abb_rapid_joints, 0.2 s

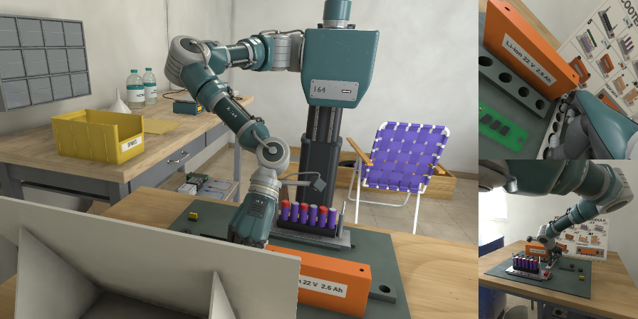R joints 88 31 -122 98 38 -59 92, 579 -89 828, 0 -11 -99, 100 -1 0, 31, tips 15 15 108, 16 79 109, 6 43 74, -10 40 66, -21 39 60. Torso joints 718. Base. Camera 1101 28 1250, -90 -26 -35, -29 96 4
MoveAbsJ [87.8,30.9,-121.7,98.1,37.9,-58.6,92.4], vmax, fine, tool0;
g_MoveTo 31.2;
Set_thumb [14.8,14.9,107.7];
Set_index [15.6,78.8,108.6];
Set_middle [6.0,43.4,74.5];
Set_ring [-9.8,40.1,66.2];
Set_little [-21.4,38.9,59.8];
Set_torso [717.9];
Set_base [0.0,0.0,0.0];

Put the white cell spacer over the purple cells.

MoveAbsJ [87.7,30.9,-121.8,98.1,37.5,-58.6,92.7], vmax, fine, tool0;
g_MoveTo 30.8;
Set_thumb [15.6,16.2,107.5];
Set_index [15.5,77.3,108.1];
Set_middle [6.0,43.4,74.8];
Set_ring [-9.6,40.2,66.4];
Set_little [-21.2,38.8,60.0];
Set_base [0.0,-0.2,0.0];
